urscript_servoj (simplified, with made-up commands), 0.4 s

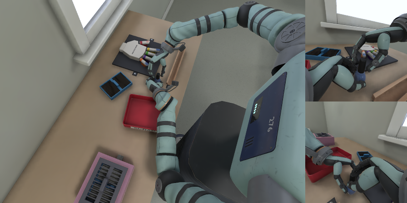R joints 32 63 -48 96 126 -49 -3, 418 -199 864, -36 50 -79, 81 59 0, 23, tips 13 21 104, 20 58 106, 5 57 105. L joints 32 1 -58 79 3 -44 113, 417 -193 823, 2 -78 -63, -100 -4 1, 26, tips 13 -18 104, 17 -56 105, 4 -57 105. Torso joints 292. Base. Camera 268 227 1513, 15 -40 -90, -90 -44 5
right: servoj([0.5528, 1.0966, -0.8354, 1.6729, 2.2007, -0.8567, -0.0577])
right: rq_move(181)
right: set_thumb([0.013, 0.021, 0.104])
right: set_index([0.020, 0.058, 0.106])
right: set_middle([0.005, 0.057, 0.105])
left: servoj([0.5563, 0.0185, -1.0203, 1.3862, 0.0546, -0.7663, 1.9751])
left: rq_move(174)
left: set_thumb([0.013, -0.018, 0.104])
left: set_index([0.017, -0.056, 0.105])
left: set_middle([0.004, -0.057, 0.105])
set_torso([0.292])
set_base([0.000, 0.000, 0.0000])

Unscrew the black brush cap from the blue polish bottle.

right: servoj([0.5531, 1.0959, -0.8346, 1.6724, 2.2016, -0.8583, -0.0600])
right: rq_move(218)
right: set_thumb([0.013, 0.027, 0.105])
right: set_index([0.020, 0.049, 0.106])
right: set_middle([0.005, 0.051, 0.105])
left: servoj([0.5562, 0.0180, -1.0202, 1.3852, 0.0531, -0.7653, 1.9753])
left: rq_move(221)
left: set_thumb([0.015, -0.046, 0.095])
left: set_index([0.017, -0.040, 0.099])
left: set_middle([0.004, -0.049, 0.102])
set_base([0.000, 0.000, -0.0001])
